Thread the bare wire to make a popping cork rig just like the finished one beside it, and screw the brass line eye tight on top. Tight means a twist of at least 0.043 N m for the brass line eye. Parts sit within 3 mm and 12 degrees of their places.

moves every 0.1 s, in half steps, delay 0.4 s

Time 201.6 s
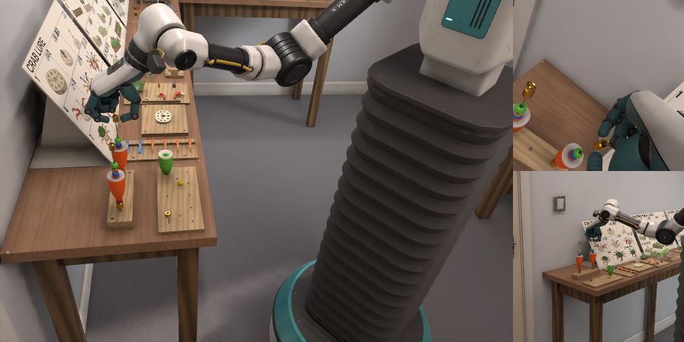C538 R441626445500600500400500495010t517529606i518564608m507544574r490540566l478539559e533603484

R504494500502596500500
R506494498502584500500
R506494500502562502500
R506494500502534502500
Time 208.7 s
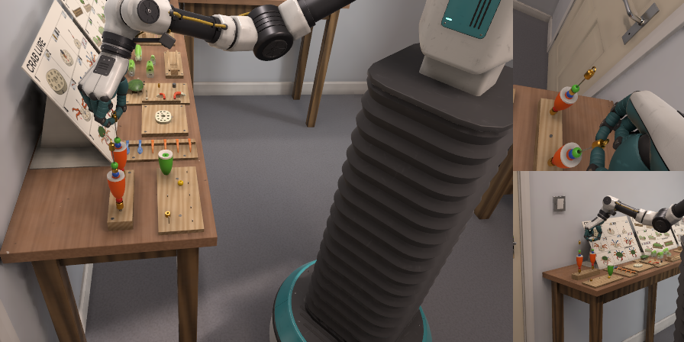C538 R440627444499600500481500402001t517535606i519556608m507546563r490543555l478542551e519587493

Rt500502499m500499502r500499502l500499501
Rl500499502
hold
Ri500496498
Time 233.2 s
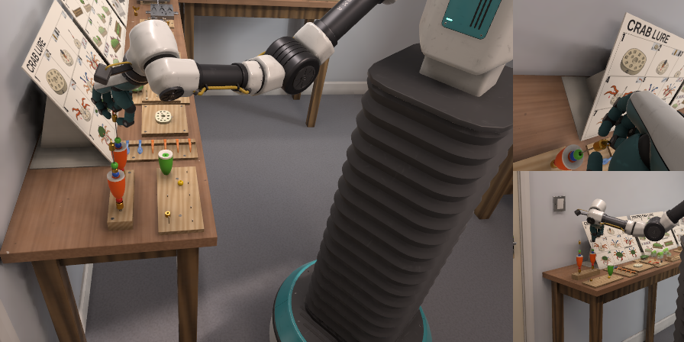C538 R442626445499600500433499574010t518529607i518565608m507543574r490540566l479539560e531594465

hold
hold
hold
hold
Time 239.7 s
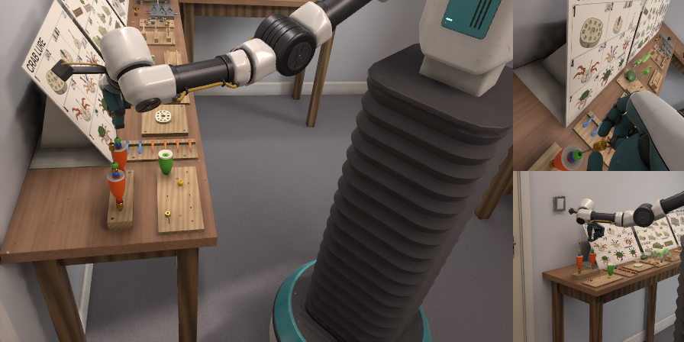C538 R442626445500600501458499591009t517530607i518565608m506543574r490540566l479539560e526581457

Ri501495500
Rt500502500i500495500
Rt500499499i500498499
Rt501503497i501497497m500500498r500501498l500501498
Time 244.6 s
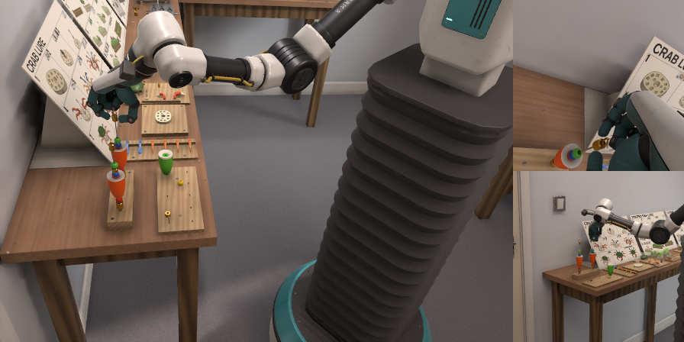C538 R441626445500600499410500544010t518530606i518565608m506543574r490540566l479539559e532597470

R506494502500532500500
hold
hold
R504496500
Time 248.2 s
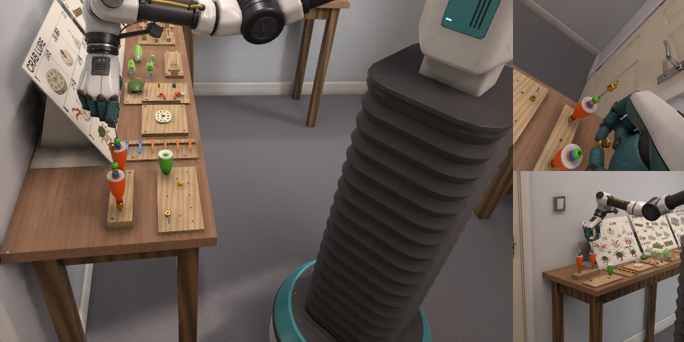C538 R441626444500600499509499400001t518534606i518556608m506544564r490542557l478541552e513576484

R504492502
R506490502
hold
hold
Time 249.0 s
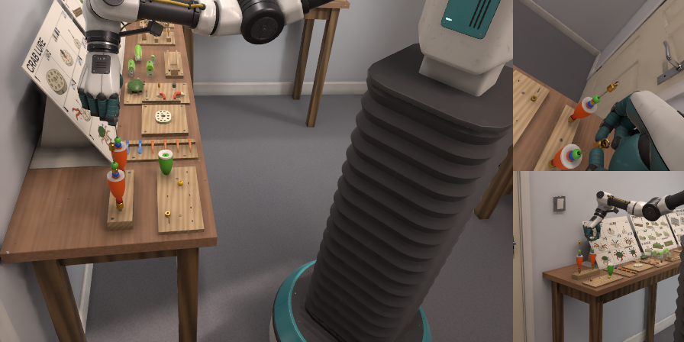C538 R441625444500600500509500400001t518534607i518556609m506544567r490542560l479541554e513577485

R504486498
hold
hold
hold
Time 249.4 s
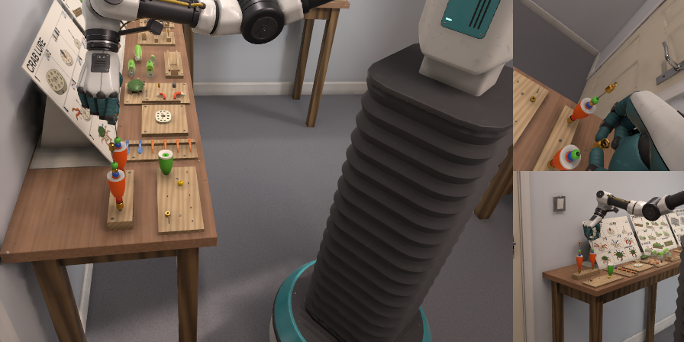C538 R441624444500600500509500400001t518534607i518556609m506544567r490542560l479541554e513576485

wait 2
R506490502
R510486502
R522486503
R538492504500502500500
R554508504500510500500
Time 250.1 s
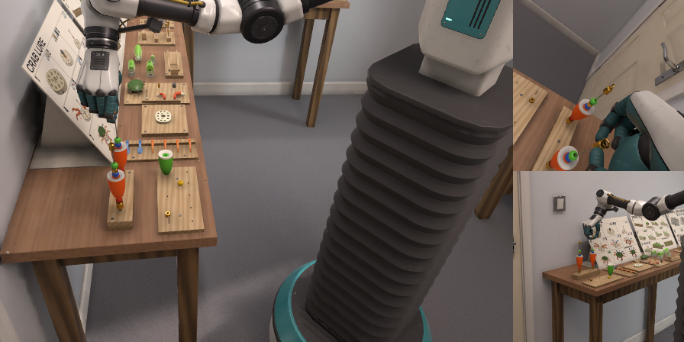C538 R441623443500600500509500400001t518534607i518556609m506544567r490542560l479541554e513576485

R564522503500520500500
R566534499500530500500
R562540493500536500500t501503498i501496498
R558546493500538500500t501504498m500500499r500500499l500500499
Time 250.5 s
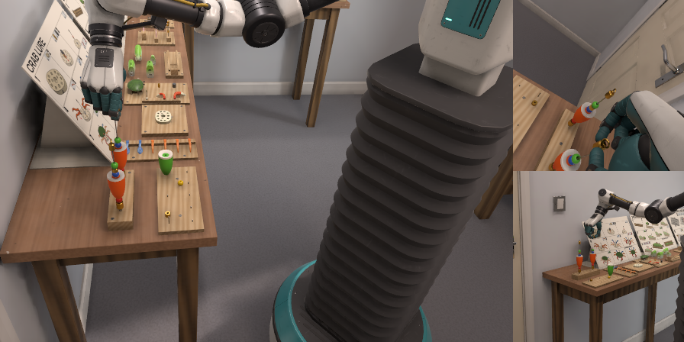C538 R446622444500600500507500400001t518534607i518556609m506544567r490542560l479541554e517585492

R556548493498536500500i501496497m500500498r500501498
R554550492498536500500t501505498i501495497m500500497l500501498
R552552492500538500500r500501498
R550554494500538500500m500501498r500501498l500501498
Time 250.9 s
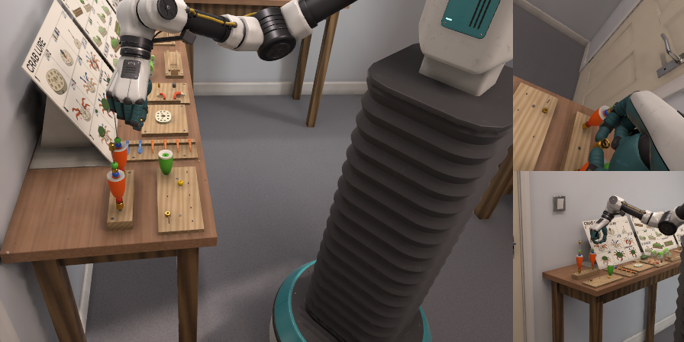C538 R458631444499600500484500401001t518534606i519556609m506544567r490542560l479541554e527598506

R546554498500538500500
R542558498500538500500t500504499i500496498
R536562498500536500500t500502499i500497498m500500501l501500501
R528568497500528500500m500499502r500499502l501499502
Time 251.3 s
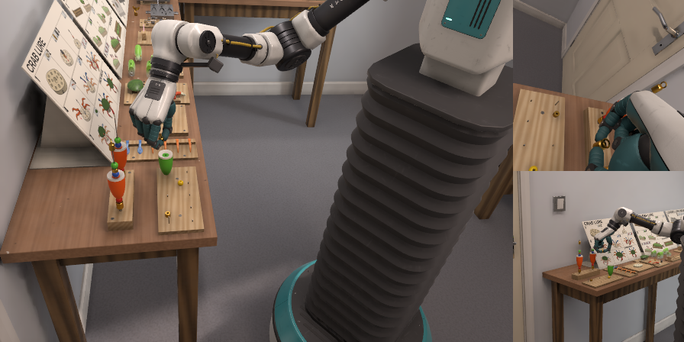C538 R467640442500600500463500407000t518535606i519556608m506544564r490543558l478541552e539607511

R520568497502518500500m500499503r500499503l501499503
R514566497502510500500m500499503
R512558499
R508544500
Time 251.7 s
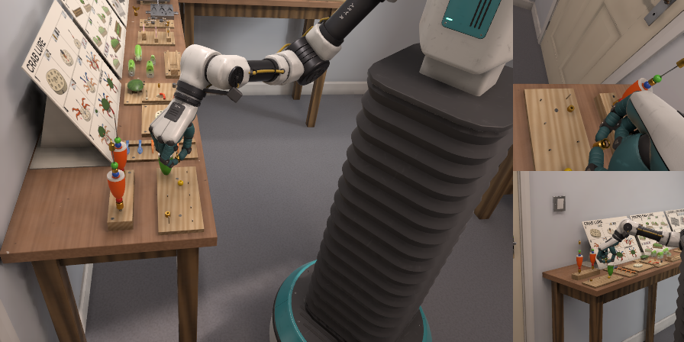C538 R474652442500600500441500419001t518534606i519556608m506545564r490543557l478542552e552615510

R506530500
hold
R502502500
hold
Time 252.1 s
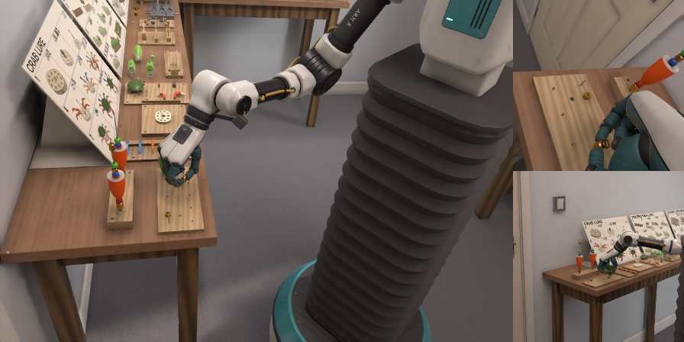C538 R477666442500600500436500423001t518534606i519556608m506544567r490542560l479541554e557618507

hold
hold
hold
R500498498
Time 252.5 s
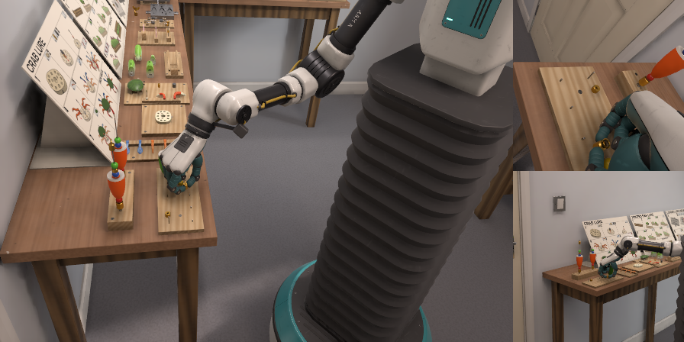C538 R477668442500600500436500423001t518534606i519556608m506544567r490542560l479541554e557618506

R498498498
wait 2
R502496498
hold
R502498498
R502504496498500502500
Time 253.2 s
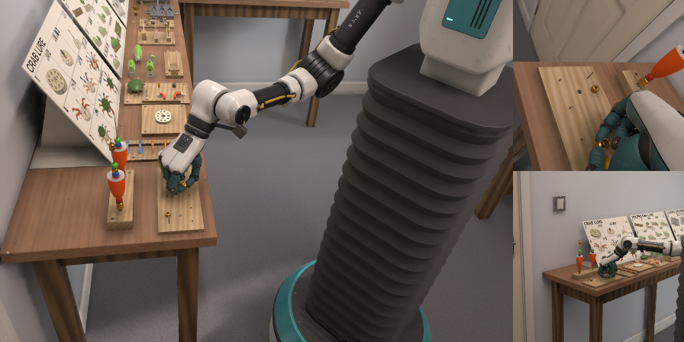C538 R477668442500600500436500423001t518534606i519556608m506544567r490542560l479541554e557618506

R504506496
R504506496
R502504498
R502504498
R502504498
R502504496
R502504496
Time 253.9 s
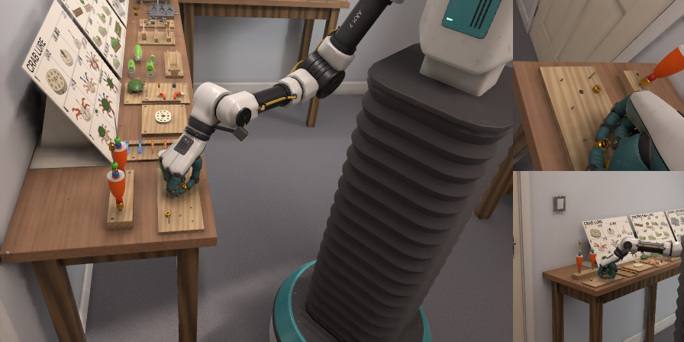C538 R477670441499600499436499423001t518534606i519556608m506544567r490542560l479541554e558618505

R502496500
hold
hold
hold
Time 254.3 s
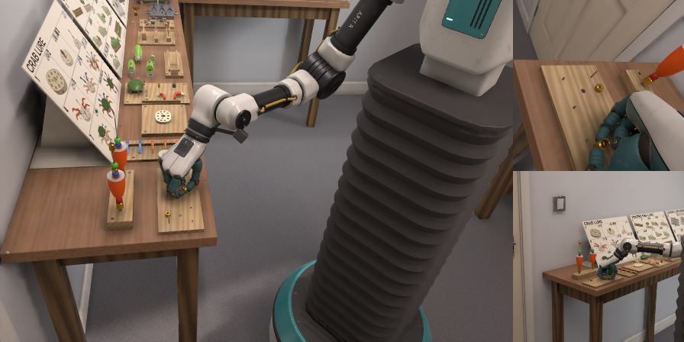C538 R477670441499600499436499423001t518534606i519556607m506544567r490542560l479541554e558618505

hold
hold
Rt500501500i500499500
Rt500499500i500499500
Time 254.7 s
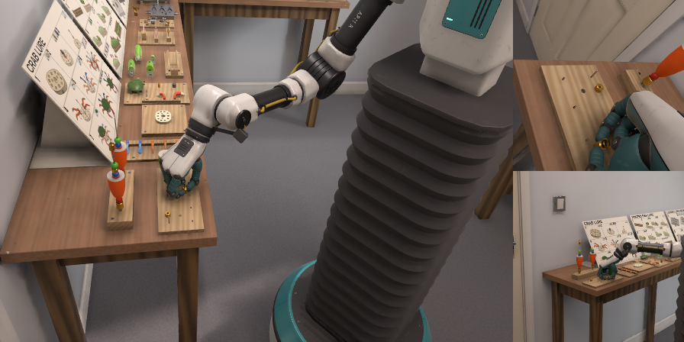C538 R477670441499600499436499423001t518534606i519556608m506544567r490542560l479541554e558618505

Rt500498500i500502500
Rt500495501i499504499
Rt500492500i499510499m500500502r500499502l500499501
Rt499495501r500500502l500498503
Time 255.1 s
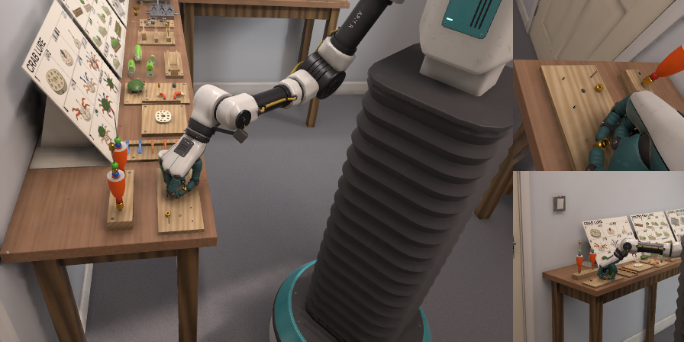C538 R477670441499600499436499423001t518534606i518556608m506544567r490542560l479541554e558618505

Rt499499499m500500502r500500503
Rm500500505r500500502l501499503
Rr500500502
Rm500500504r500500502l500500502
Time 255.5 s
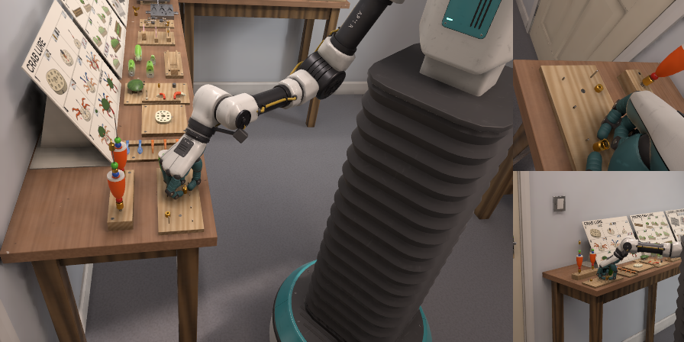C538 R477670441499600500436499423013t518527607i518566607m506544569r490542561l479539556e558618505

R502496498
R500492498r500499501
R500486498r500499501
R500480500
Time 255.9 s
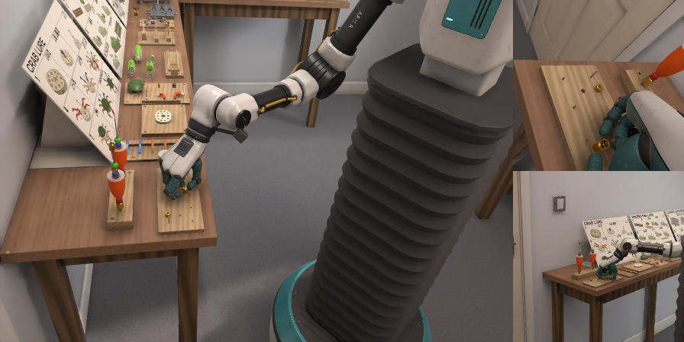C538 R477670441499600500436499423012t517528606i517567607m506544574r490542564l479539559e558618505

R502476500r500499501
R502470500
R500464500
R494456506
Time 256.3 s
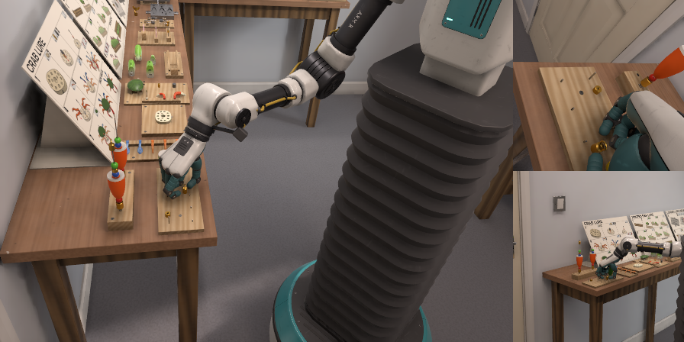C538 R476668441499600500436499423012t517528606i517567607m506544574r490541565l478539559e557618505

R484452509498506500500
R475450511496518498500
R471456513494530496500
R473464513492536496500
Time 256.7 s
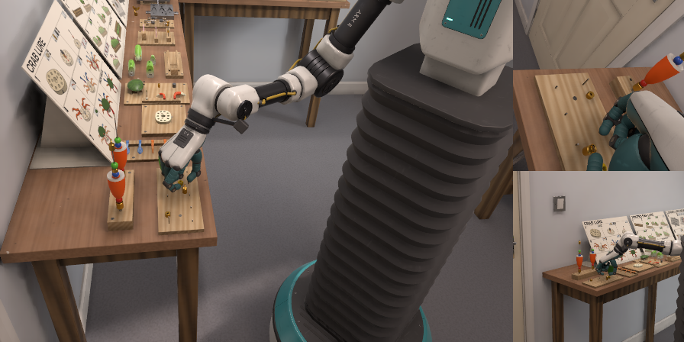C538 R476662442499600500436499423012t517528606i517567607m506544574r490540566l478539559e556617507

R473470515490540498500
R473472517490540498500
R473470519490540498500
R471470517490538496500
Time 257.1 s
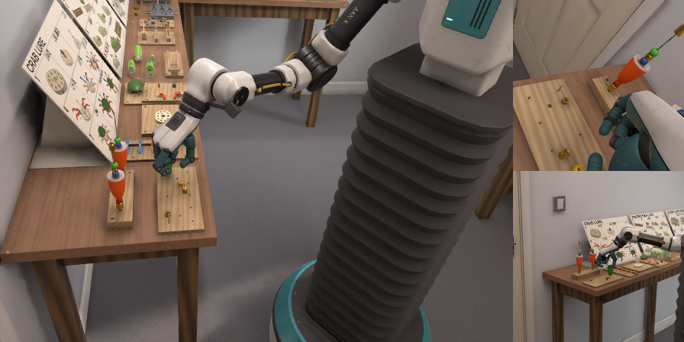C538 R471654444501600496424498435012t517528606i517567607m506544574r490540566l478539559e552615510

R471468515490540496500
R471468515492540496500
R471470515492540498500
R471474517492540498500
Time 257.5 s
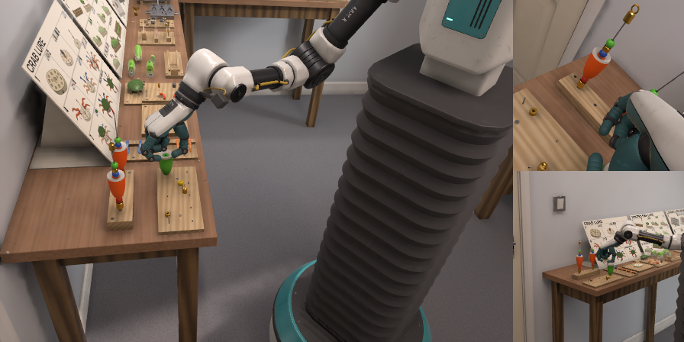C538 R464648448501599487408496461012t517528606i517567607m506544574r490540566l478539559e550614511

R471476515490538498500
R469474513490538498500
R466476508492538496500
R462478504492538496500
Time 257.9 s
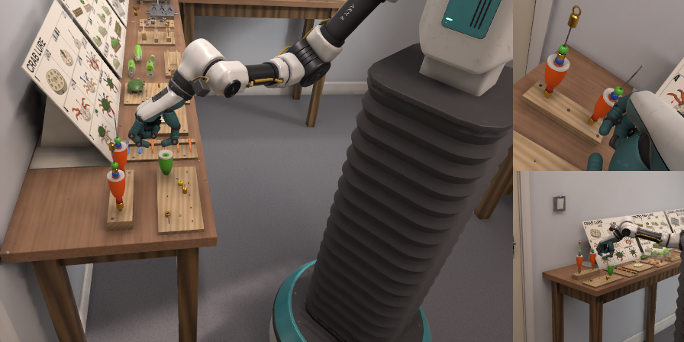C538 R458643451499598481401497488012t517528606i517567607m506544574r490540566l478539559e548613510

R458482498494528498500
R454488490
R457494484500504500500
R467498482
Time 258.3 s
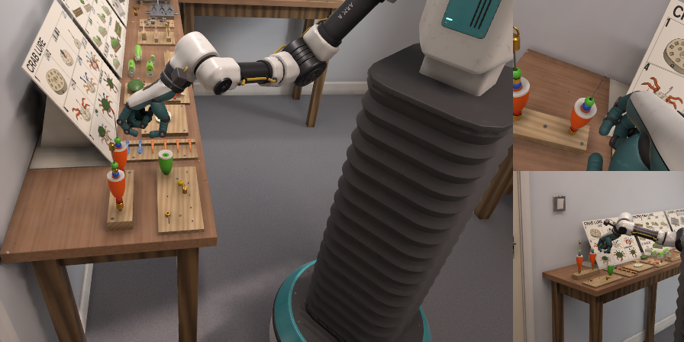C538 R452640452497597476401499510012t517528606i517567607m506544574r490540566l478539559e544611505

R483500487
R494498494
hold
hold
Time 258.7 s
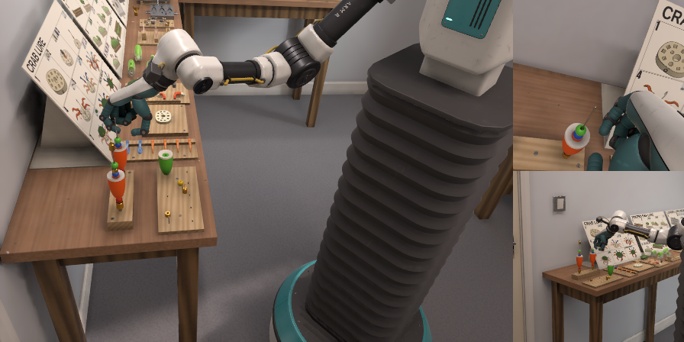C538 R443639450496597475401501517012t517528606i517567607m506544574r490540566l478539559e539608497

hold
hold
hold
hold
R504496500
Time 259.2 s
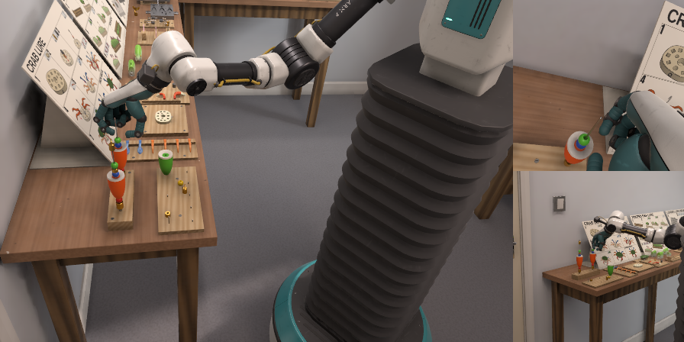C538 R442639449496597475401500517012t517528606i517567607m506544574r490540566l478539559e538608496

hold
R504496500
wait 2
R502500494
R500502490
R501502486500500502500
R501502484
R501500484
R499496486
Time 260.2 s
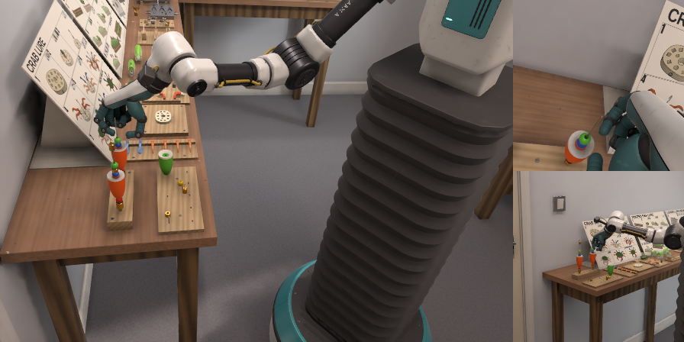C538 R442640448496597475401500517012t517528606i517567607m506544574r490540566l478539559e538608495

R500496490
hold
hold
hold
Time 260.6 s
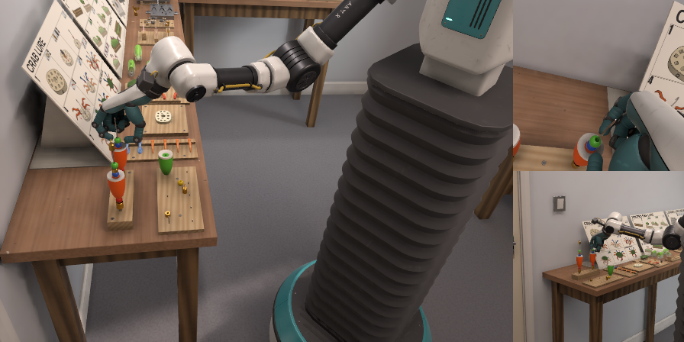C538 R441640445495597475401499517012t517528606i517567607m506544574r490540566l478539559e538608492

Rt500505500i500496500
hold
Ri500496500
Ri500495500
hold
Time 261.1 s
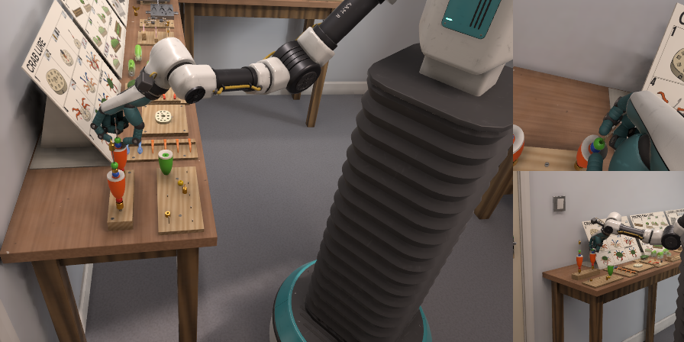C538 R441640445495597475401499517011t517529606i517566607m506544574r490540566l478539559e538608491

Rt500501500i500495500
Rt500502500i500495500
Rt500500499i500499499
Ri500499499m500500497r500500497l501501498
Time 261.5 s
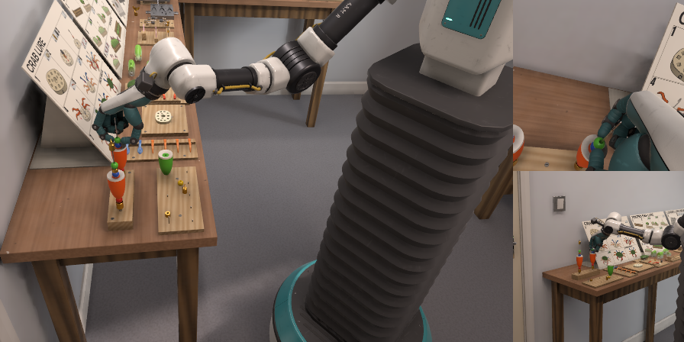C538 R441640445495597475401499517004t517533606i518560608m506544574r490540566l478539559e538608491

Rt501503499i501497499
Rm500500497r500500497l501500497
Rm500500497r500500497l500500498
Rm500500497l500500498
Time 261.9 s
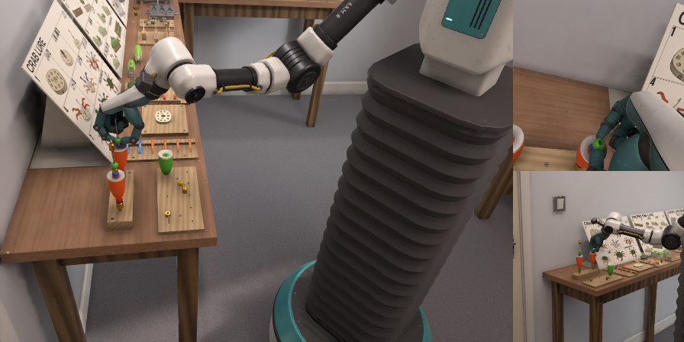C538 R441640445495597475401499517004t517532606i518559608m507544573r490540564l479539558e538608491

Ri500497498m500500497r500501498
R502494500l500501499
R500492502
R500486502
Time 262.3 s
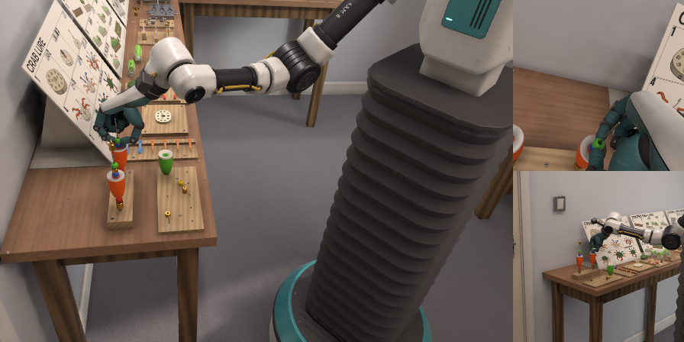C538 R441640445495597475401499517003t518533606i519558608m507544569r490540561l479539555e538608491

R500482502
R502478500
R504478500
R504482500
